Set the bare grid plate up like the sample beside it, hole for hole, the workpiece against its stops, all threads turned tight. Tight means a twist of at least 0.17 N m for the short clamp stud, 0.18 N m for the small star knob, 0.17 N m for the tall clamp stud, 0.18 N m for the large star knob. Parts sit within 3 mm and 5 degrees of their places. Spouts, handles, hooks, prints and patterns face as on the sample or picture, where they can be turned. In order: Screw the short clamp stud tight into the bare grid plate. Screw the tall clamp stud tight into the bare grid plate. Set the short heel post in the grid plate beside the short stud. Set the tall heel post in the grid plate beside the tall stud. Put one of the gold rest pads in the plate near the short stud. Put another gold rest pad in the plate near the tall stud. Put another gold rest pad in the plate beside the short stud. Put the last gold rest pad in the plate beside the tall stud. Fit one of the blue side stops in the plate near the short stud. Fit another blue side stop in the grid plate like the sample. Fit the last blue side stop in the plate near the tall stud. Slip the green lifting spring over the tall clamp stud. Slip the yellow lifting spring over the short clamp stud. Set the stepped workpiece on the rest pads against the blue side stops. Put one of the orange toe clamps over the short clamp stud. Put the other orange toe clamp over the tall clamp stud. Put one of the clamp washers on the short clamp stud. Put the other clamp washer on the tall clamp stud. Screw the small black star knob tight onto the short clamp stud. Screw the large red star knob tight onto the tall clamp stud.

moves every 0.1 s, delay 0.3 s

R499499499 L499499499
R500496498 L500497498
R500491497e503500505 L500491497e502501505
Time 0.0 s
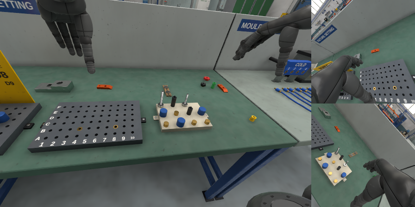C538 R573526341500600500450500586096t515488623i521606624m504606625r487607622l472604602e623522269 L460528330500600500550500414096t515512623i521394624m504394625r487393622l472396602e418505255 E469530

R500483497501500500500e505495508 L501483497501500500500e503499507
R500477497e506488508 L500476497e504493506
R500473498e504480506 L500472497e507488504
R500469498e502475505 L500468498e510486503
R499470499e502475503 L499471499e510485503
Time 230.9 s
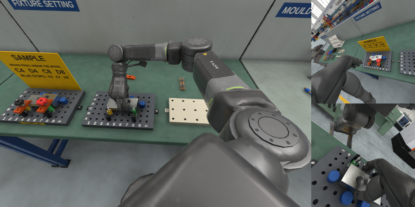C552 R464618348500600500491500400051t515512625i524579625m507579626r490543555l478542551e535558354 L400528294500600500562500421096t515512623i521394624m504394625r487393622l472396602e379517216 E462551

R503497503
R502498503e500498500
Re499498500
Rt506541487m498477493
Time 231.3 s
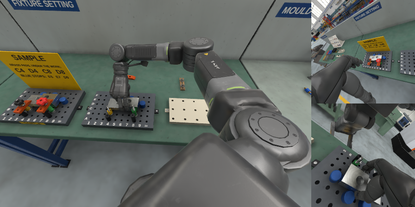C552 R465618349500600500492500400051t514513624i524579625m507579626r490543555l478542551e536558354 L400528294500600500562500421096t515512623i521394624m504394625r487393622l472396602e379518216 E462551

hold
hold
R501497500500500500500
hold
hold
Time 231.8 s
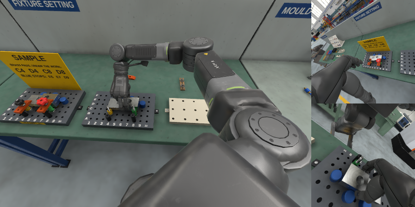C552 R465618349500600500492500400051t515514624i524580625m506580626r490543555l478542551e536558354 L400528294500600500562500421096t515512623i521394624m504394625r487393622l472396602e379518216 E462551

hold
R501497499500500500500
hold
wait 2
R501497499500500500500
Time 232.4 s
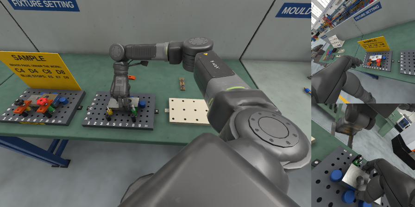C552 R465618349500600499493499400051t515513624i524580625m506580626r490543555l478542551e536558354 L400528294500600500562500421096t515512623i521394624m504394625r487393622l472396602e379518216 E462551

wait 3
R501497501501501500500t505534492i498481497m500482495
R502499502501502500500t502513499i499493500m500493499
Rt500499500i500501500m499500500
Ri500501500m499501500
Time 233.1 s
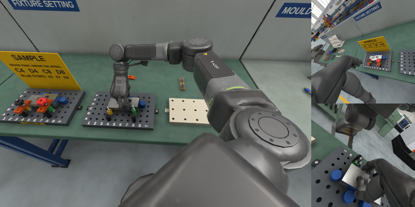C552 R465618349500600499493499400051t515513624i524580625m506580626r490543555l478542551e535558354 L400528294500600500562500421096t515512623i521394624m504394625r487393622l472396602e379518216 E462551

Rt501498500i500501500m500501500
Rt501498500i500501500m500501500
Rt500495500i500504500m500503500r500499501l500500501
Rt500491500i500510500m500509499r500498504l501498503
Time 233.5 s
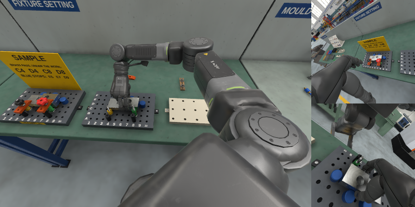C551 R465618349500600500492500400056t514512624i524582626m505582626r490543555l478542551e536558354 L400528294500600500562500421096t515512623i521394624m504394625r487393622l472396602e379518216 E462551

Rt500493500i500510500m501509499l500499503
Rt500497500i500505500m501505499r500498506l501498505
Ri500498500m500498500r500500504
Rt500501500i500495500m500496500r500500503l500500503
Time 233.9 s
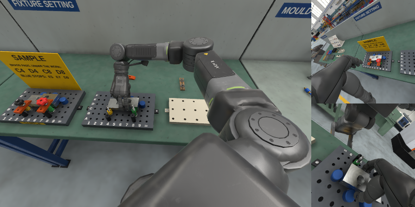C552 R465618350500600500492500400065t515507624i524587626m506587626r490542557l478541552e536558354 L400528294500600500562500421096t515512623i521394624m504394625r487393622l472396602e379518216 E462551

Rt500501500r500500502l500500502
R500494498r500500502l500500502
R499486497r500500502
R499480499500504500500r500500502
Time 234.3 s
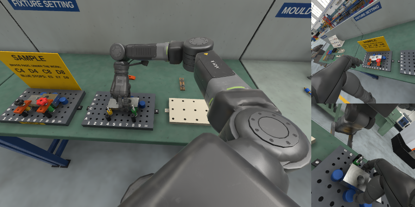C552 R465618350500600500492500400071t515504624i524590626m506590625r490541562l479539557e536558354 L400528294500600500562500421096t515512623i521394624m504394625r487393622l472396602e379518216 E462551

R499482504500511500500
R499486509500517500500
R499491513500520500500
R499494515500521500500e514495500
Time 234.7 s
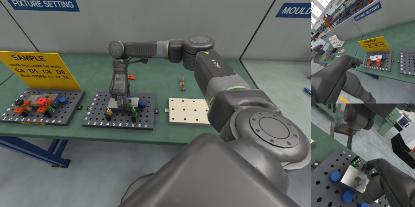C552 R465614349500600500490500400069t515505624i524589626m506589625r490541565l478539559e536556354 L400528294500600500562500421096t515512623i521394624m504394625r487393622l472396602e379518216 E462551

R499495516500522500500
R499496515500521500500
R499496515501521500500
R499497515501521500500
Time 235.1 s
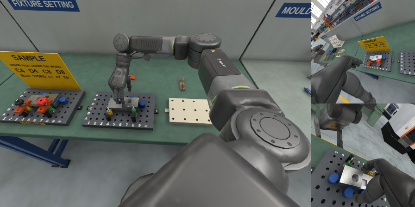C552 R464610354500600500466500406069t515505624i524589626m506589625r490541565l478539559e541555354 L400528294500600500562500421096t515512623i521394624m504394625r487393622l472396602e379518216 E462551

R499497516501521501500
R498498516500520501500
R498498516500520500500e509496499
R498498515500521500500e509495499
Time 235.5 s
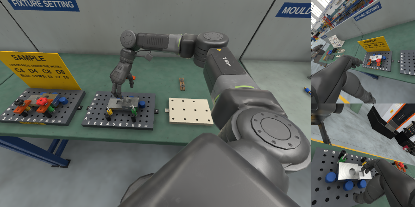C552 R464609360501600500440500420069t515505624i524589626m506589625r490541565l478539559e546554354 L400528294500600500562500421096t515512623i521394624m504394625r487393622l472396602e379517216 E462551

R499498516501521500500e510495499
R499499515500521500500e509498499
R499499515500521500500e508498499
R498499516500521500500e509496498
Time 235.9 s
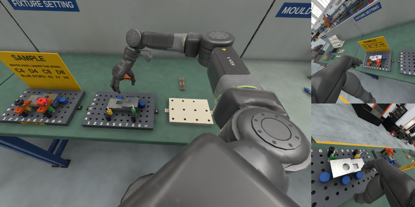C552 R463609367500600500420500440069t515505624i524588626m506589625r490541565l478539559e550553354 L400528294500600500562500421096t515512623i521394624m504394625r487393622l472396602e378518216 E462551

R498499516501520501500e507496499
R498500515501520500500e505494499
R499500515501521500500
R498499515500521500500
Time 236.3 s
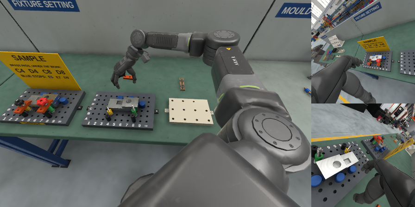C552 R462609374500600499406500465069t515505624i524588626m506589625r490541565l478539559e553552353 L400528294500600500562500421096t515512623i521394624m504394625r487393622l472396602e378518216 E462551

R499501516500521500500
R498500516500521500500
R498501515501521500500
R498501515501521500500
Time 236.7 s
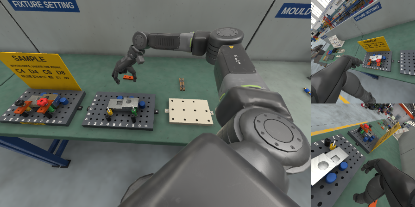C551 R461610380500600500400500492069t515505624i524588626m506589625r490541565l478539559e555550353 L400529294500600500562500421096t515512623i521394624m504394625r487393622l472396602e378518216 E462551

R498501515501521500500
R499502515500521500500e494492501
R498501515500521500500e494491500
R498502515500521500500e491493501
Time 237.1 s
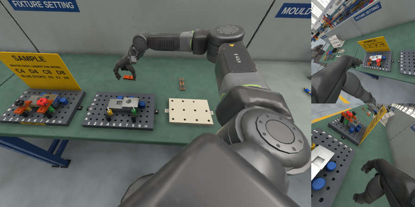C552 R461611387500600500402500521069t515505624i524588626m506589625r490541565l478539559e555548353 L400529294500600500562500421096t515512623i521394624m504394625r487393622l472396602e378518216 E462551

R498502515501521500500e489493501
R499504515500521500500
R498502515500521501500
R498504515500521500500
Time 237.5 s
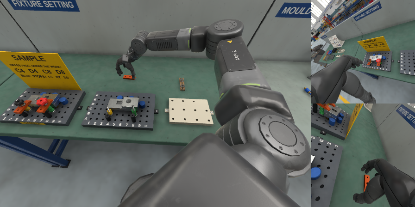C552 R460611392500600500410501544069t515505624i524588626m506589625r490541565l478539559e552545353 L400528294500600500562500421096t515512623i521394624m504394625r487393622l472396602e378518216 E462551

R499505514501521500500
R498504514501521500500
R499505514500521500500
R498506514500521500500
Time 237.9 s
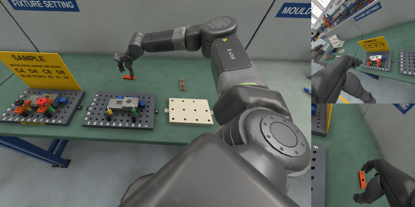C552 R459613399500600499429500570069t515505624i524588626m506589625r490541565l478539559e547544354 L400528294500600500562500421096t515512623i521394624m504394625r487393622l472396602e378518216 E462551

R499507514500521500500e479502500
R499508513501521500500e476502500
R499508512501521500500
R499509511500521500500
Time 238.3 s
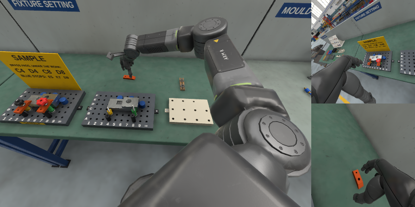C552 R459616405500600500451500587069t515505624i524588626m506589625r490541565l478539559e541545354 L400528294500600500562500421096t515512623i521394624m504394625r487393622l472396602e378518216 E462551

R499510510500521500500
R499512508500521500500
R499514506500521500500
R500514504500519500500
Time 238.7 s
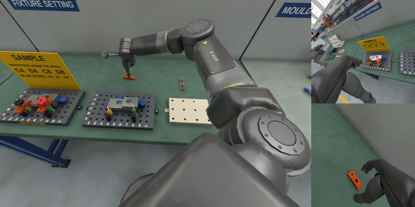C552 R458619410500600500474500597069t515505624i524588626m506589625r490541565l478539559e532546354 L400528294500600500562500421096t515512623i521394624m504394625r487393622l472396602e379518216 E462551

R500514502501515499500
R501511500501509499500
hold
R501501499500501500500
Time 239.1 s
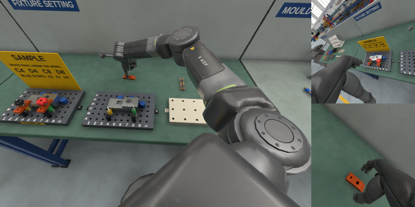C552 R458625414500600499506501600069t515505624i524588626m506589625r490541565l478539559e523551353 L400528294500600500562500421096t515512623i521394624m504394625r487393622l472396602e379517216 E462551

hold
hold
R500503500t500503500m500497500
R500508501t500505500i500497500m500495500
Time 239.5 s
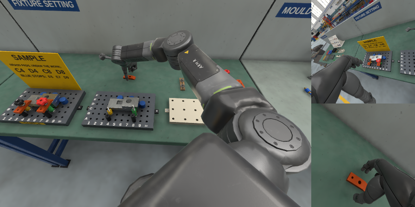C552 R458628414500600500514500599069t515505624i524588626m506589625r490541565l478539559e520553352 L400528294500600500562500421096t515512623i521394624m504394625r487393622l472396602e379517216 E462551

R501510501t500505500m500495500
R501506500t500505500i500497500m500495500
R501503499t500504500i500497500m500495500
Rt500504500i500497500m500495500
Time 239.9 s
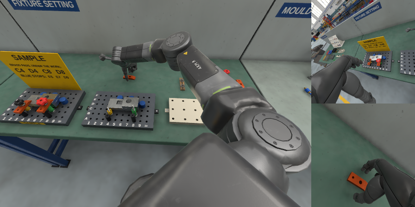C552 R458630414500600500514500599066t515507624i524588626m506587625r490541565l478539559e519555352 L400528294500600500562500421096t515512623i521394624m504394625r487393622l472396602e379518216 E462551

R501499499t500504500i500497500m500495500
Rt500504500i500496500m500495500
Rt500504500i500496500m500495500
Rt500504500i500496500m500495500
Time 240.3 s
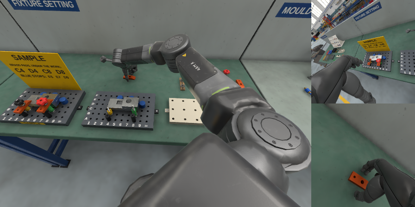C552 R458632414500600500514500599055t515512624i524584626m506581625r490541565l478539559e519556351 L400528294500600500562500421096t515512623i521394624m504394625r487393622l472396602e379518216 E462551

Rt500504500i500495500m500495500
Rt500504500i500494500m500495500
Rt500504500i500494500m500495500
Rt500504500i500493500m500495500
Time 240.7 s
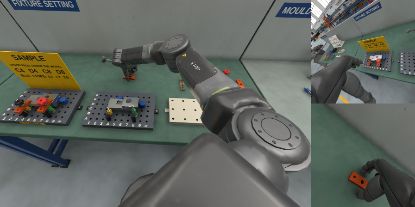C552 R458632414500600500514500599046t515517624i524580626m506575625r490541565l478539559e519556351 L400528294500600500562500421096t515512623i521394624m504394625r487393622l472396602e379518216 E462551

Rt500504500i500493500m500495500
Rt500504500i500493500m500495500
Rt500504500i500493500m500495500
Rt500504500i500493500m500499500
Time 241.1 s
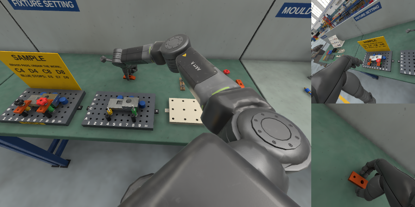C552 R458632414500600500514500599035t515521624i524573626m506568625r490541565l478539559e519556351 L400528294500600500562500421096t515512623i521394624m504394625r487393622l472396602e379518216 E462551

Rt499500500i500493500
Rm500501499
Rt500509498i499495498m500494498
Rt502519495i498492497m500491497r500500497l501500498
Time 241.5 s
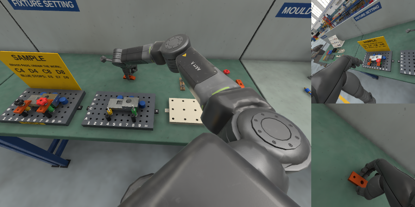C552 R458632414500600500514500599026t515524625i524565626m506564626r490541565l478539559e519556351 L400528294500600500562500421096t515512623i521394624m504394625r487393622l472396602e379518216 E462551

Rt503525493i498490496m500489496
Rl501501497
Ri498489496m499490496r500500497
Rl500500498
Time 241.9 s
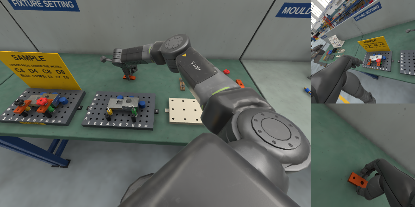C552 R458632414500600500514500599024t514524625i524563626m506564625r490541565l478539559e519556351 L400528294500600500562500421096t515512623i521394624m504394625r487393622l472396602e379518216 E462551

Rm499489496r500500497l500500498
hold
Rr500500497l500501498
hold
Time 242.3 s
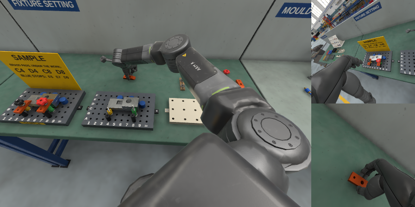C552 R458632414500600500514500599023t515525624i523563625m506563625r490541561l479540555e519556351 L400528294500600500562500421096t515512623i521394624m504394625r487393622l472396602e379518216 E462551

hold
R500489498500498501500r500501498l500501498e504490501
R500479496500495501500
R499469491500489501500
R499468483500483500500t503523493r499501499
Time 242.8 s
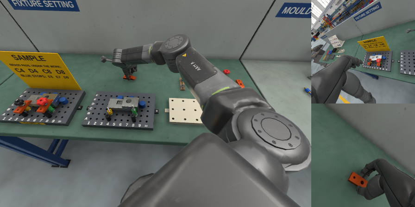C552 R458632414500600500514500599023t515525624i523563625m506563625r490541558l479541553e519556351 L400528294500600500562500421096t515512623i521394624m504394625r487393622l472396602e379517216 E462551

R497469476500480500500
R496473471500479500500
R495478468500479500500
R495481466500479500500e520485500
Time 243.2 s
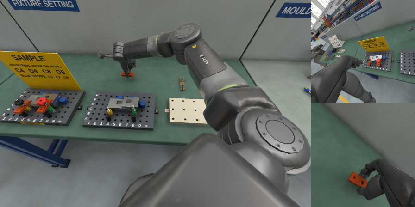C552 R457621410500600500497500600023t515525624i523563625m506563625r490542556l478542551e525549353 L400528294500600500562500421096t515512623i521394624m504394625r487393622l472396602e379517215 E462551

R494483465500479500500
R494484464500479500500
R495487464500480500500
R495487463499479500500
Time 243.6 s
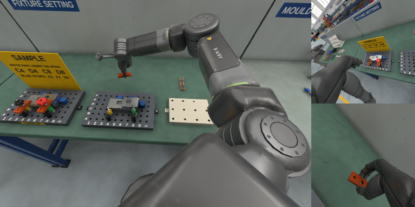C552 R455614398500600500469500595023t516525624i523563625m506563625r490542556l478542551e535543354 L400528294500600500562500421096t515512623i521394624m504394625r487393622l472396602e379518216 E462551

R495488463499480500500
R494489463500479500500e509494499
R494491462500479500500e507492498
R494491463500479500500
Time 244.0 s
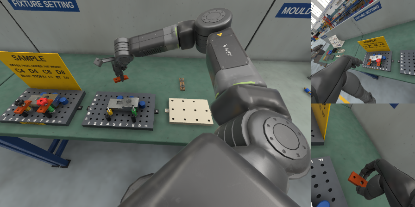C552 R453609384500600500444500583023t516525624i523563625m506563625r490542556l478542551e542539354 L400529294500600500562500421096t515512623i521394624m504394625r487393622l472396602e378518216 E462551

R494493462499480500500
R494491463499480500500
R494494462499479500500
R494495462500479500500
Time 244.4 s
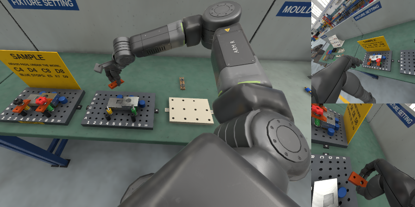C552 R451605371500600501425500566023t516525624i523563625m506563625r490542556l478542551e545536353 L400528294500600499562499422096t515512623i521394624m504394625r487393622l472396602e379517216 E462551

R494496462500479501500t501523493i499490497r500501500e499497500
R494497461500479500500e495496500
R494499462500479500500e493497500
R495503463500480500500e490500500
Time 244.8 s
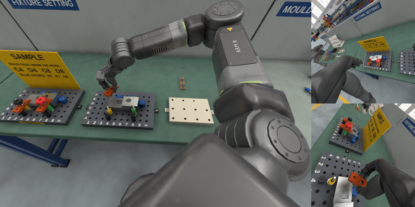C552 R448603355500600500408500540023t516525624i523563626m506563625r490542556l478542551e546535353 L400527294500600500562500421096t515512623i521394624m504394625r487393622l472396602e379517216 E462551

R496507471499484500500
R498509481499489500500
R499507491500494500500
hold
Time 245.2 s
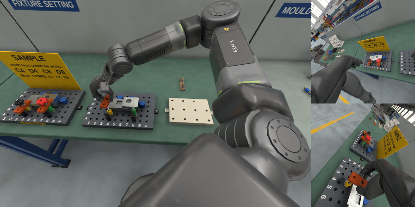C552 R445605341500600501401500513023t515525624i524563626m506563625r490543556l478542551e544535353 L400528294500600500562500421096t515512623i521394624m504394625r487393622l472396602e379518216 E462551

hold
R501498499
hold
R501499499
R500500500500498500500
R499502500
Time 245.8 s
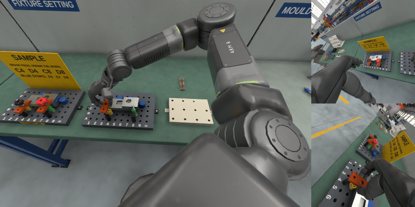C552 R445607338500600500400500506023t515525624i524563626m506563625r490543556l478542551e542536353 L400528294500600500562500421096t515512623i521394624m504394625r487393622l472396602e379518216 E462551

R499503500
R500503499
R501503499
R501503499m499488495
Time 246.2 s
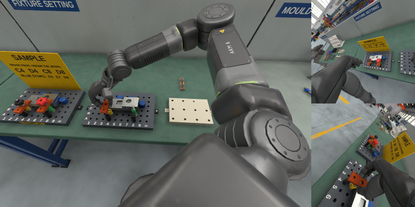C552 R444608338500600500400500504023t515525624i524563626m506563625r490543556l478542551e542536353 L400528294500600500562500421096t515512623i521394624m504394625r487393622l472396602e379518216 E462551

R501504499
R501505499
R501505499
R500505499
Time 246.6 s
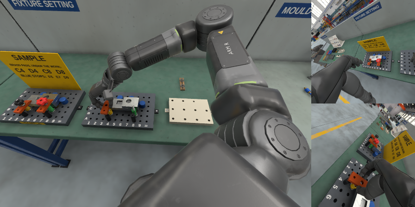C552 R444610338500600500400500504023t515525624i524563626m506563625r490543556l478542551e542537354 L400528294500600500562500421096t515512623i521394624m504394625r487393622l472396602e379518216 E462551

R500504499
R501505499
R501505500
R501505500
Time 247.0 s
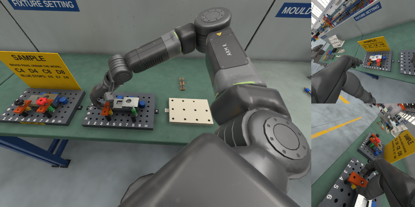C552 R444612338500600500400500504023t515525624i524563626m506563625r490543556l478542551e541539354 L400528294500600500562500421096t515512623i521394624m504394625r487393622l472396602e379518216 E462551

R500504499
R501505499
R501505499
R501504499
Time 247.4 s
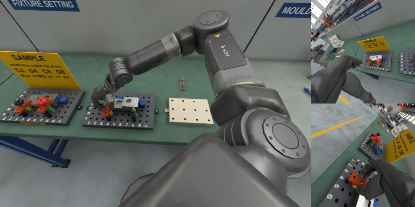C552 R444615338500600500400500504023t515525624i524563626m506563625r490543556l478542551e541540354 L400528294500600500562500421096t515512623i521394624m504394625r487393622l472396602e379518216 E462551

hold
R501500499
hold
hold
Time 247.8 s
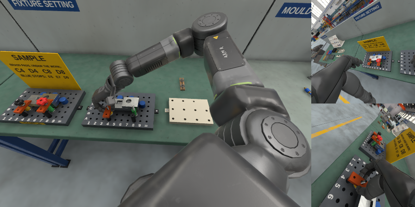C552 R444617338500600500400500504023t515525624i524563626m506563625r490543556l478542551e540542354 L400528294500600500562500421096t515512623i521394624m504394625r487393622l472396602e379518216 E462551

Rt501515496i499494498m500492496
Rt500503499i500498499m500498499
Rt500499500i500501500m500501500
Rt500499500i500502500m500502500
Rt500499500i500502500m500502500
Rt500498500i500503500m500502500
Rt500494500i500508500m500508500r500499502l500499501
Rt500491500i500511500m500511500r500498504l500500503
Rt500495500r500499503l500499504
